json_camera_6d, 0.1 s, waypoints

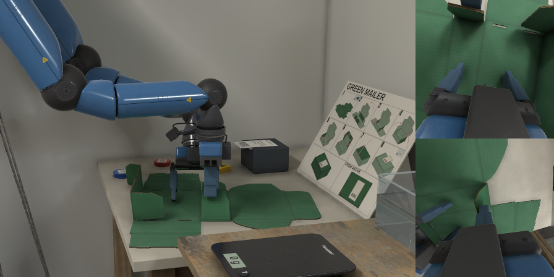R 6 121 1470, 0 97 23, 1 23 -97, 0. L -33 144 1587, -1 96 -29, -100 0 1, 92. Base. Camera 1379, 0 -97 -23
{"right": {"position": [0.006, 0.121, 1.470], "rotation": [1.000, -0.003, 0.010, 0.011, 0.229, -0.973], "gripper": 0.000}, "left": {"position": [-0.033, 0.144, 1.587], "rotation": [-0.006, -0.292, -0.956, -1.000, -0.003, 0.008], "gripper": 0.092}, "base": [0.000, 0.000, 0.000]}

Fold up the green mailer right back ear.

{"right": {"position": [0.008, 0.139, 1.498], "rotation": [1.000, 0.004, 0.015, 0.013, 0.230, -0.973], "gripper": 0.000}, "left": {"position": [-0.036, 0.156, 1.589], "rotation": [0.001, -0.286, -0.958, -1.000, -0.003, 0.000], "gripper": 0.094}, "base": [0.000, 0.000, 0.000]}
